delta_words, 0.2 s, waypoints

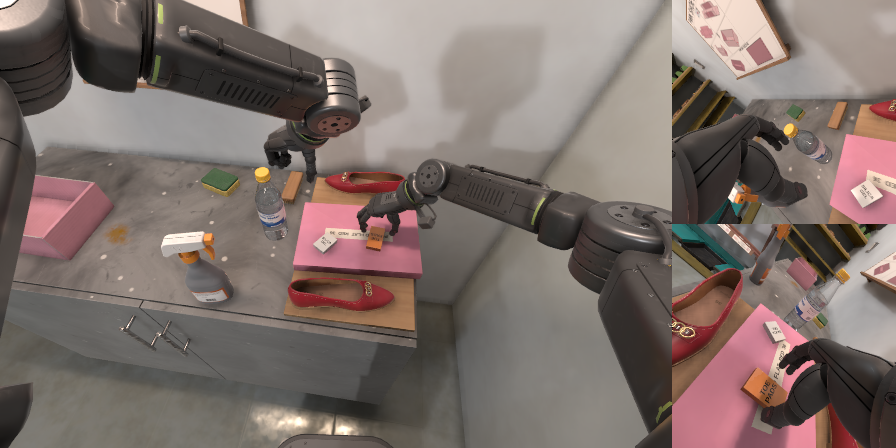R 100 582 448, 0 100 0, -97 0 26, 53, tips 12 6 104, 20 72 106, 5 72 105, -8 34 56, -18 33 50. L -73 378 430, 0 100 -1, 77 0 -64, 53, tips 13 -6 104, 20 -72 106, 5 -72 105, -8 -34 55, -18 -33 50. Base. Head 2 51. Camera 1466, 0 78 62, 100 0 0

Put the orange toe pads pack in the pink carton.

R down 28 tipaway 0 close 1t500500500i500500500m500500500l500500500 L right 0 close 1t500500500i500500500m500500500r500500500l500500501 B500500500 E500500
